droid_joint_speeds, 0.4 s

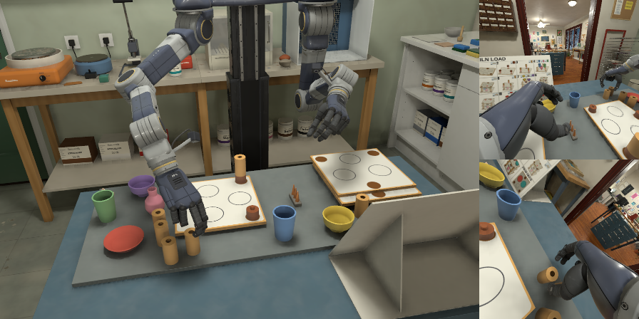R joints 42 66 -75 50 81 -53 -31, 658 -294 98, -1 0 -100, 87 50 -1, 50, tips 15 14 124, 24 79 126, 6 79 125, -10 40 66, -21 39 60. L joints -1 -2 4 120 39 -62 7, 463 79 199, 24 -66 -71, -95 -3 -30, 49, tips 15 -15 124, 23 -79 125, 7 -79 125, -10 -40 66, -22 -39 59. Torso joints 645. Base. Camera 1366 -284 649, -86 14 -48, 18 98 -3

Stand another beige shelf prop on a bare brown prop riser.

[0.00, 0.00, 0.00, 0.00, 0.00, 0.00, 0.00, 0.48, 0.000, 0.000, 0.000, 0.000, 0.000, 0.000, 0.000, 0.000, 0.000, 0.000, 0.000, 0.000, 0.000, 0.000, 0.000, 0.65, 0.51, -1.04, -0.24, -0.33, 0.09, 0.36, 0.49, 0.000, 0.000, 0.000, 0.000, 0.000, 0.000, 0.000, 0.000, 0.000, 0.000, 0.000, 0.000, 0.000, 0.000, 0.000, 0.001, 0.000, 0.000, 0.000]
